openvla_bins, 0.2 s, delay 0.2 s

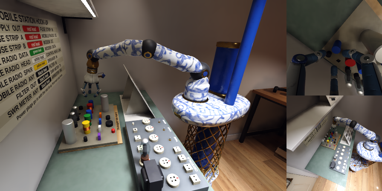R -344 -10 928, -23 88 42, 39 47 -79, 45, tips 0 -31 147, 26 15 146, -26 15 146. Base. Camera 497, 3 -92 -40

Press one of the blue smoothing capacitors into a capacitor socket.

128 128 129 128 128 128 82 128 128 128 128 128 128 128 128 128 128 128 128
